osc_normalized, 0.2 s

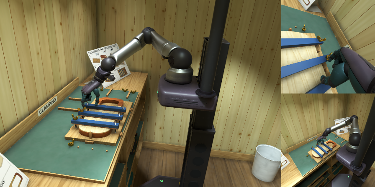R 510 74 107, 0 0 -100, 76 66 0, 31, tips 15 16 124, 13 82 125, 7 43 74, -10 40 66, -21 39 60. Base. Camera 124 1067 647, 11 -91 -41, -99 -14 5

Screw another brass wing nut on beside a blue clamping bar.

[0.043, 0.116, -0.001, 0.000, 0.000, 0.000, 0.41, 0.000, 0.000, 0.000, 0.001, -0.009, 0.000, 0.000, 0.000, 0.000, 0.000, 0.000, 0.000, 0.000, 0.000, 0.000, 0.000, 0.000, 0.000]
